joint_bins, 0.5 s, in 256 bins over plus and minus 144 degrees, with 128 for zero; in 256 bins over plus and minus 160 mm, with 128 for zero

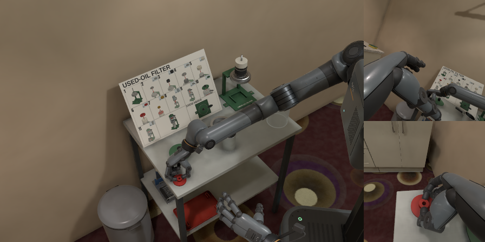R joints 52 5 -41 44 47 -43 29, 701 55 734, -17 40 -90, 97 21 -9, 6, tips 17 29 106, 25 61 108, 6 44 72, -13 41 65. L joints -31 59 7 112 -19 37 132, 455 295 991, 23 -92 -31, -92 -10 -38, 96, tips 17 13 122, 29 -106 123, 6 -107 125, -18 -107 121. Torso joints 614. Base. Camera 478 924 1978, 15 -69 -71, -99 -16 -6

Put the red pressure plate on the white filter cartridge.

127 129 128 131 127 126 130 0 128 130 128 128 126 128 128 128 125 128 128 125 128 128 128 128 128 128 128 255 128 128 128 128 128 128 128 128 128 128 128 128 128 128 128 128
